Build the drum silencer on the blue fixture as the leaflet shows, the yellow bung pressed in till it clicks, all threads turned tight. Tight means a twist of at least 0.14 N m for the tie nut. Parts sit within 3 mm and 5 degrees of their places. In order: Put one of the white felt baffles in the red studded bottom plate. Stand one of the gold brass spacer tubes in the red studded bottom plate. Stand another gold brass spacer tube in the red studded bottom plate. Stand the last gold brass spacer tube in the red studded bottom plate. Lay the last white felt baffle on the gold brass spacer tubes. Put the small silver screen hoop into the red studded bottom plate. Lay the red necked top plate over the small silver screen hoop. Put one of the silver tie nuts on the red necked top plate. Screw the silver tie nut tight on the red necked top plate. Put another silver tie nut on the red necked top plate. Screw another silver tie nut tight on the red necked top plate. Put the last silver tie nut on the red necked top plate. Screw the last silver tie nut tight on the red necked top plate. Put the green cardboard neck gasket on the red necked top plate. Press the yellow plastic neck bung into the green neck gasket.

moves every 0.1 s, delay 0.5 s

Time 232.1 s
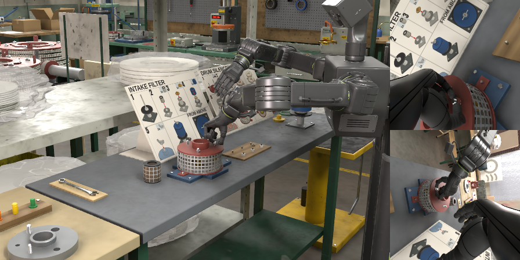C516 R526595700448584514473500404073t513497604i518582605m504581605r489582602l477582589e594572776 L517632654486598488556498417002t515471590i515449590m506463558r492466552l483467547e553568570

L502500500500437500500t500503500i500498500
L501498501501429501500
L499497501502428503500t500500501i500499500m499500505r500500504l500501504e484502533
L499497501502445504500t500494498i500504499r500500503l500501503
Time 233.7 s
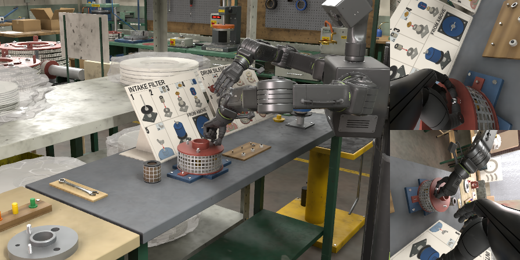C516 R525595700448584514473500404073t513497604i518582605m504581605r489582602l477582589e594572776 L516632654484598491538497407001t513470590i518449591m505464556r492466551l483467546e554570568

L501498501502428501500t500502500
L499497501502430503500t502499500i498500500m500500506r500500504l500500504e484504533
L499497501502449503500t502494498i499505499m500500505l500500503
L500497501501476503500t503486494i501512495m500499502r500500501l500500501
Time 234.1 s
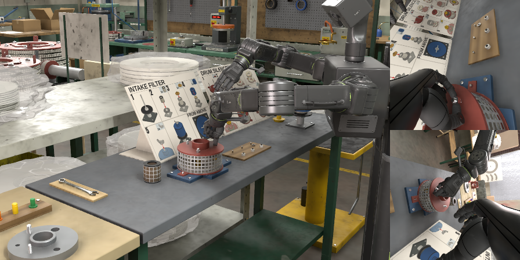C516 R526595700448584514473500404073t513497604i518582605m504581605r489582602l477582589e594572776 L516632654481598496511499401003t513471590i517448591m505464556r492466551l482467546e554570567

L500498500500511502500t503480488i503517490m500500497r500500498l501500498
L501499500500539501500e510496480
L501499500499558500500t503481489i502514492m500500497r500500498l501500498
L501499499500566500500t503484491i502511494m500500497r500500498l500500498
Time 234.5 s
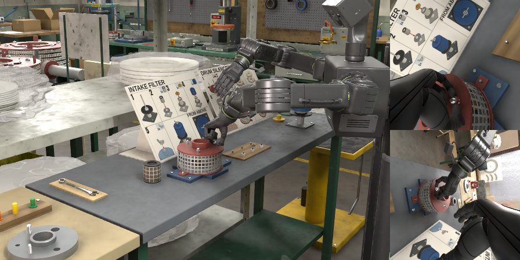C516 R526595700448584514473500404073t513497604i518582605m504581605r489582602l477582589e594572776 L517632654489598485572498430005t513472590i516446591m505464558r492466552l482467547e551570572

L500499500501566500500t503486492i502510495r500500498
L499499500502564501500t503489494i500509496m500500498r500500498l500500498e503515492
L499498501503543501500t502495498i499505498r500500499l500500499
L500498500502508501500t500501500i500501500m500500501r500500501l500500501e500509498
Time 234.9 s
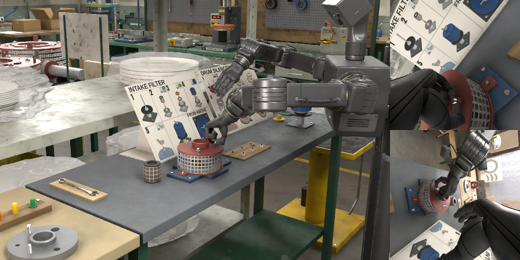C516 R526595700448584514473500404073t513497604i518582605m504581605r489582602l477582589e594571776 L517632654488598485577500436002t514471590i516449590m505464558r492466552l483467547e551570573

L501499500501473501500i501500500e500501500
L502499500500447500500t499502500i500498500e498502503
L502499501501434501500t500502500i500498500
L500498501502427502500t500502500e487505525
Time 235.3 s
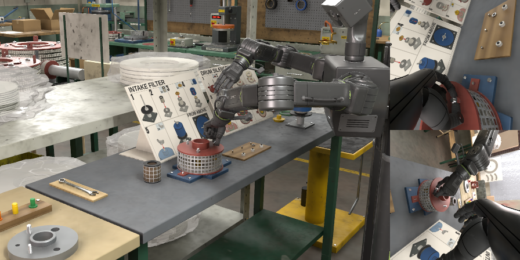C516 R525595700448584514473500404073t513497604i518582605m504581605r489582602l477582589e594572776 L516632654483598492528497404001t513469590i517448591m505464555r492466550l482467545e554568567

L499497501502431503500t502499499i499500500m500500506r499500504l500500504
L499497501502451503500t502493497i499505498m500500505r499500503l500500503
L500497501501479503500t503487494i501512495m500500502r500499500l500499501e494498514
L500498501501514502500t503481489i503517491m500500497r500500498l501500498
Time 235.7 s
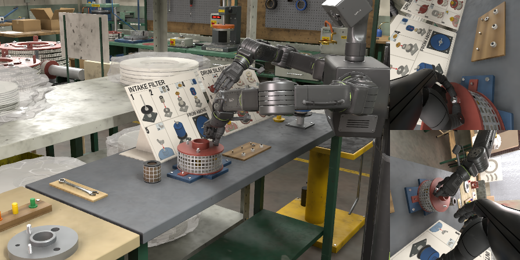C516 R526595700448584514473500404073t513497604i518582605m504581605r489582602l477582589e594572776 L516632654482598494518498402003t513471591i516447591m505464556r492466551l482467546e554571567

L501499500500542500500t503480488r500500498l501500498
L501499500500560499500t503482489i502513492m500500497r500500498l501500498e513493475
L501500499500568500500t503484491i502511494m500500497r500500498l500500498
L500499500501569501500t503487492i501509495r500500498
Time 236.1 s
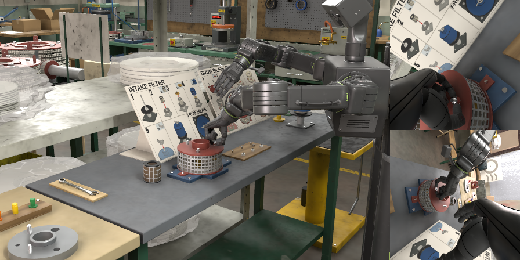C516 R526595700448584514473500404073t513497604i518582605m504581605r489582602l477582589e594572776 L517632654491598484582498442003t514471590i515447591m505464560r491467554l482467549e550572574

L499498500502565501500t503491495i500507496m500500498
L499498501503536501500t501496499i501504499m500500501
L500498501503499501500t500501500i501501500r500500501l500500501
L501499500502465501500t499502500i501499500e500492502
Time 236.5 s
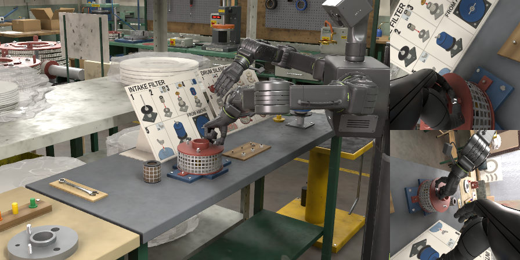C516 R526595700448584514473500404073t513497604i518582605m504581605r489582602l477582589e594572776 L516632654487598487564498423001t514470591i516449591m505464557r492466552l483467547e552571570

L502499500500443501500t499502500
L502499501501432501500t500502500i501498500
L500497501502427502500e486503529
L499497501502435503500t502498499i499501500m500500506r500500504l500500504
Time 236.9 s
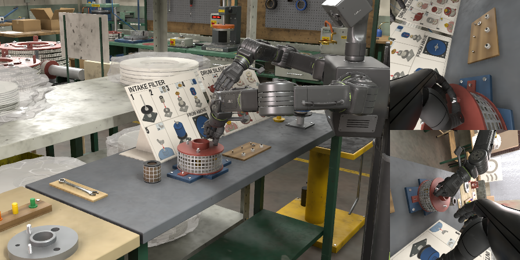C516 R526595700448584514473500404073t513497604i518582605m504581605r489582602l477582589e594572776 L516632654482598497504498400001t514470590i515448591m505464555r492466550l482467545e554572567

L499497501502456503500t502491497i499507498m500500504r500500503l500500503
L500497501501487503500t503484492i501514493m500499501r500499500l500499500e496498510
L500498500500520501500t504479487i504518489m500500497r500500498l501500498
L500499500500546500500t504481488i503514492r500500498l501499498
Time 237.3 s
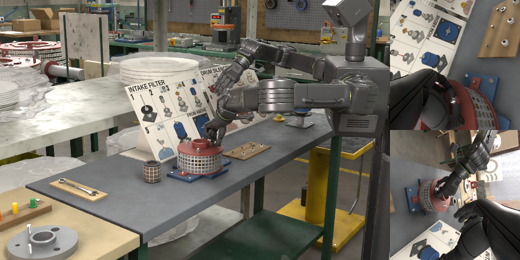C516 R526595700448584514473500404073t513497604i518582605m504581605r489582602l477582589e594572776 L517633654485598489546497411005t513472590i516446591m505464556r492466551l482467546e553570568

L501499500500561500500t503482489i502513493m500500497r500500498l501499498e513491476
L501499500500566500500t503485491i502510495r500500498l500500498
L501499500501565501500t503488493i500509496m500500497r500500498l500500498
L499498500502562501500t504492496i498507497r500500498l500500498e501522494
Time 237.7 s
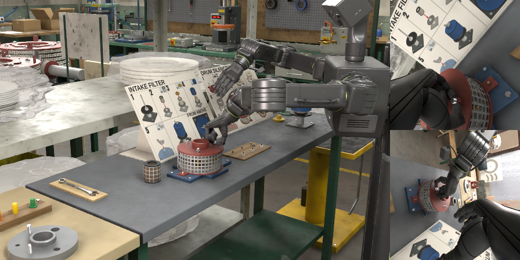C516 R526595700448584514473500404073t513497604i518582605m504581605r489582602l477582589e594572776 L517632654490598484585500447002t514471590i515449590m505464560r492466553l482467549e550570575

L499498501503548501500t504493497i500506497m500500498r500499498
L499498501503531501500t503494497i501505497m500499499l500499498
L501499501503515500500t501495497i500504498m500499499
Lm500499499r499499499
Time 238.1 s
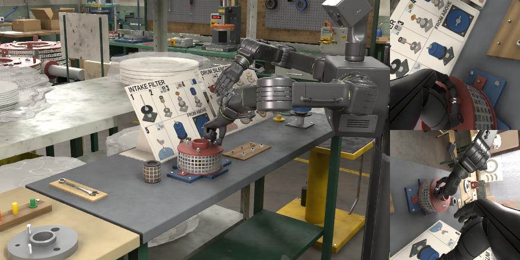C516 R525595700448584514473500404073t513497604i518582605m504581605r489582602l477582589e594572776 L516632654485598489546498411000t512469590i519449590m505464556r492466551l482466546e553568569

L501499500t500495498i500503499
L501499500t500497498i500501499
Lt500497499i500501500m500500501l500500501
Lt500498499r500500501
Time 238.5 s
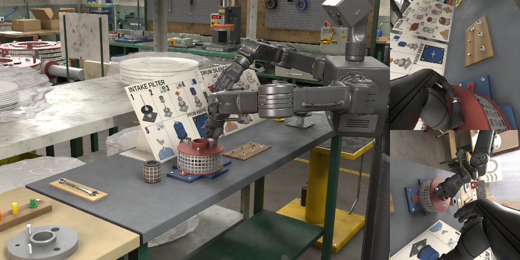C516 R526595700448584514473500404073t513497604i518582605m504581605r489582602l477582589e594572776 L516632655481598500493499400001t515470590i515448591m505463554r492465548l482466544e554573567

Lt500499500i500501500
Lt500501500i500500499m500500499r500500499l500500499
Lt500501500i500499500r500500499l500500499
Lt500502500i500498500
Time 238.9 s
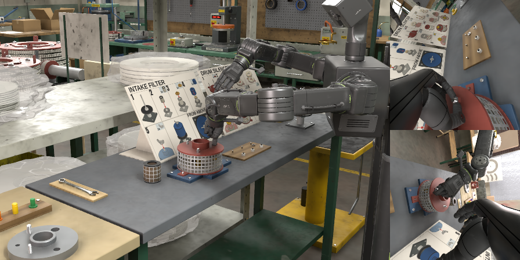C516 R526595700448584514473500404073t513497604i518582605m504581605r489582602l477582589e594572776 L516632655482598503488500401003t515470590i515448591m505462553r491465547l482465543e554575567

hold
L501499500500499500500
L501500499499484500500t500502500m500500502r500500501l501500501
L501500499499466500500t500503500m500500505l500500501
L503500499499448500500m500502506r500501505l501502504e501488500
L503499500500437501500i500500501m500501506r500501504l500501503
L502498501501430501500
L500497502502426502500r500500502l500500501e485504530
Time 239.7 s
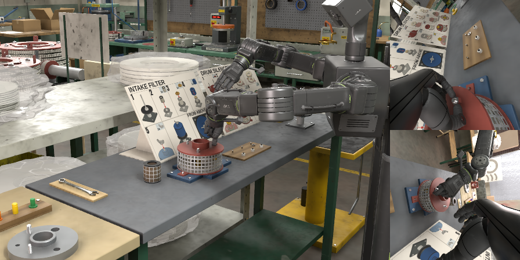C516 R526595700448584514473500404073t513497604i518582605m504581605r489582602l477582589e594572776 L516632655482598502489500401006t515473591i515446591m505462553r491465547l481465543e554575567

L499497501502436503500t500499500m500500502r500500504l501501504
Lt501493497i501506498m500500501r500500502l501501503
L500498500501490503500t502484492i503514492m500500498r500500499l501500500
L501499499500523501500t503478487i504520487e506498488
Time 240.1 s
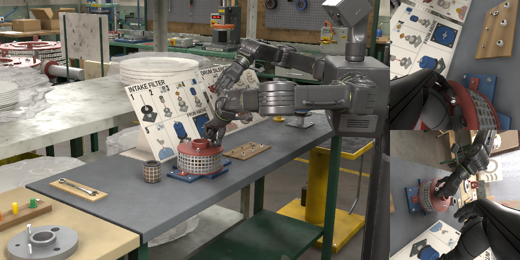C516 R526595700448584514473500404073t513497604i518582605m504581605r489582602l477582589e594572776 L517633654484598490539497408008t514476591i515446591m505464560r491466552l482466546e554571567

L501500500500548500500i502517489m500500497r500500498l501500498
L502500499500563500500m500500497r500500498l500500498
L500500499501568500500t503482489i502516490r500500498
L499500499501568501500t503485491i502514491m500500497r500500498l500500498
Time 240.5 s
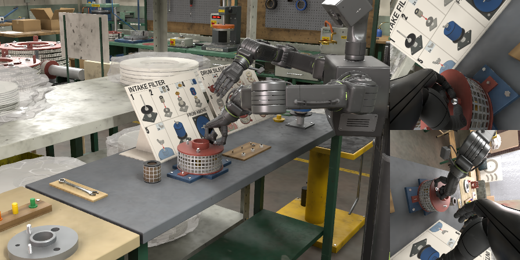C516 R526595700448584514473500404073t513497604i518582605m504581605r489582602l477582589e594571776 L517632654491598484585499447003t515472589i516449590m505464561r491466555l482467549e550572574

L499500500503558501500t502490495i501510495m500500499
L499500500503525502500t501497499i500504499m500500501r500500501l500500501e500502500
L500500499502489501500t500501500i499500500
L501500499501458501500t499502500i500499500e500491502
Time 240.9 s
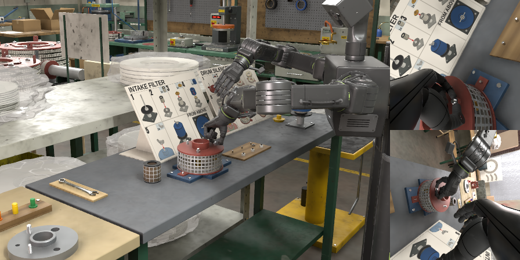C516 R526595700448584514473500404073t513497604i518582605m504581605r489582602l477582589e594572776 L517632654485598488552498415002t514470590i515449591m505464557r492466552l482467547e552571570

L502500500500440500500t500503500i500498500
L501499500501430501500t500503500i500498500
L500498501502426502500t501500501m500500505r500500504l500500503e485502530
L499497501502440503500t501497500i500503500r500500503
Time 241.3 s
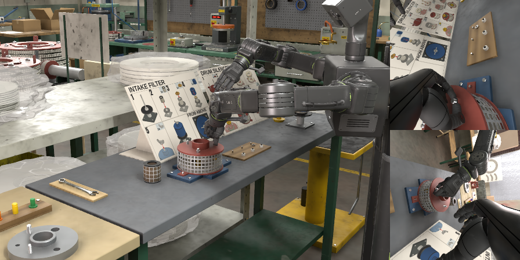C516 R526595700448584514473500404073t513497604i518582605m504581605r489582602l477582589e594572776 L516632655481598498504499400002t514471590i515449591m505464557r492466551l482467546e554572567

L499497501502463503500t502489496i501510496m500500502r500500501l500500501
L500498500501497502500t503482490i503517491m500500498r500500497l501500498
L500498500500529501500t503480488i503516490e507498485
L501499499500552500500t503481489i503514492m500500497l501499498
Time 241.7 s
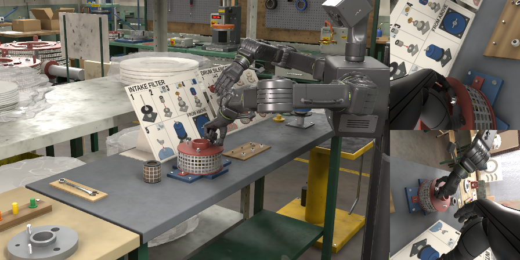C516 R526595700448584514473500404073t513497604i518582605m504581605r489582602l477582589e594572776 L517633654486598488550497414006t514473590i515446591m505464557r492466552l482467547e553570569

L501499499500563500500t503483490i503513493m500500497r500500498l500500498
R501500500 L501499499501566500500t502486492i502511494r500500498l500500498
L499499500501565501500t502488493i502510495m500500497r500500498l500500498
L499498500503555501500t501493496i501507497m500500499e501519495
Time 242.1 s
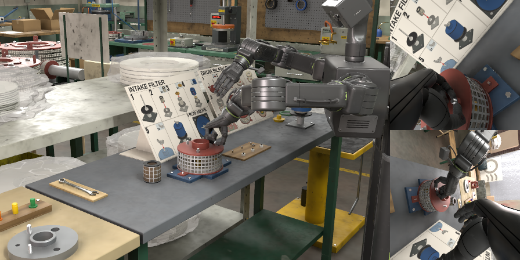C516 R526595700448584514473500404073t513497604i518582605m504581605r489582602l477582589e594572776 L517632654490598485583500444002t515471590i515450590m505464560r492466553l482467548e550570575

L499498500503522502500t501498499i501503499m500500501r500500501l500500501
L500499500502486501500t500501500i500499500e501504497
L501499500501455500500t500502500e499500502
L502499500500438500500t499503500i499498500
